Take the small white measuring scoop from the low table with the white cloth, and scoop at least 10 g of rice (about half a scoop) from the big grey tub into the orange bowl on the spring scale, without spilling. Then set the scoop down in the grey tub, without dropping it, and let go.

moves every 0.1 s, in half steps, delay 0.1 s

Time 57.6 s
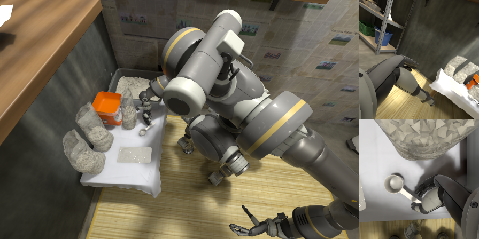C557 R463750398543562435452577542022t513522604i520557605m506556605r492534556l483532550e518658434 L576709257431533564569506572081t513510603i518411604m503411605r489410602l476412586e638625262

R507512491504506499500
R507510490502504499500
R504508493
R503504497500502500500
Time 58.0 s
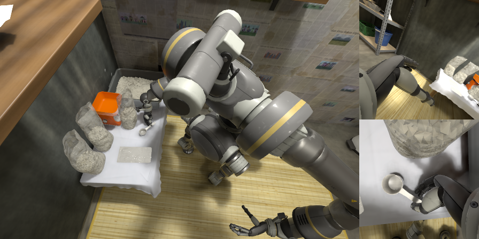C557 R464752397541563434455577545022t513522604i520557605m506556605r492534556l483532550e519659432 L576709257431533564569506572081t513510603i518411604m503411605r489410602l476412586e638625262

hold
Rm500501500
hold
hold
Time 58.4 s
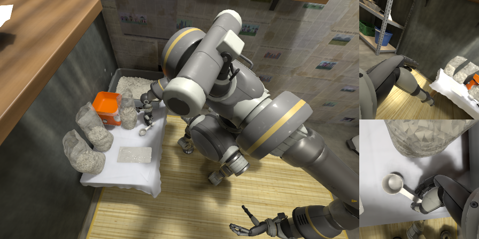C557 R464753397541563434455577545022t513522604i520557605m506556605r492534556l483532550e519660432 L576709257431533564569506572081t513510603i518411604m503411605r489410602l476412586e638625262

hold
hold
hold
Rt500499500
